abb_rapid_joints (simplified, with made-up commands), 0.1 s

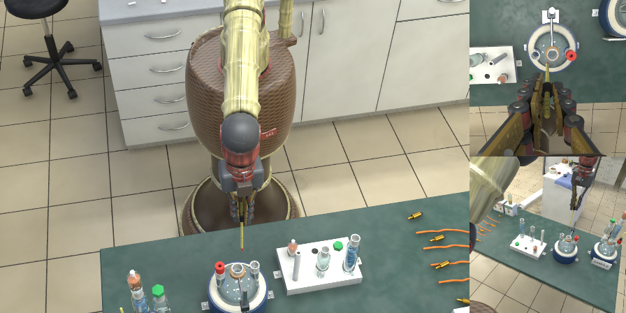R joints 30 34 12 60 0 75 -12, 662 -359 407, -1 1 -100, -30 -95 -1, 11. Torso joints 298. Camera 1405 -765 1568, -59 31 -75, 48 88 -1
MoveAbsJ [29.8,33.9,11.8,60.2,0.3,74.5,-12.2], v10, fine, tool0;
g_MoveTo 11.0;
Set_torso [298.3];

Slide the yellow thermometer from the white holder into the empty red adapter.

MoveAbsJ [33.0,36.7,11.4,57.7,-0.1,74.3,-15.3], v300, fine, tool0;
g_MoveTo 0.5;
